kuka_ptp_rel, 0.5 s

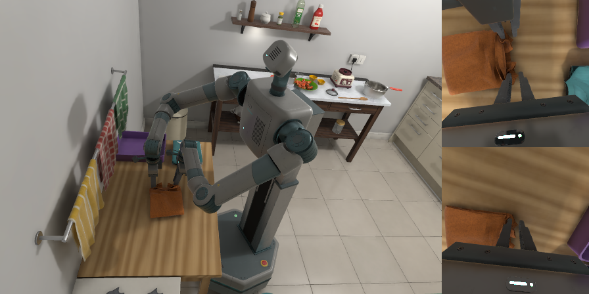R joints 49 40 -75 104 57 -85 -104, 530 -215 34, 0 0 -100, -26 -97 0, 20. L joints 52 -6 -96 95 40 -92 87, 414 -185 35, 20 -5 -98, -26 -97 0, 20. Torso joints 845. Base. Camera 811 823 1238, -41 -64 -65, -89 43 13

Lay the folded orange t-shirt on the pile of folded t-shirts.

R: PTP_REL {A1 0.86, A2 1.63, A3 0.68, A4 2.13, A5 1.35, A6 -1.17, A7 0.14}
L: PTP_REL {A1 0.77, A2 -1.28, A3 1.14, A4 0.58, A5 0.99, A6 -1.99, A7 0.42}
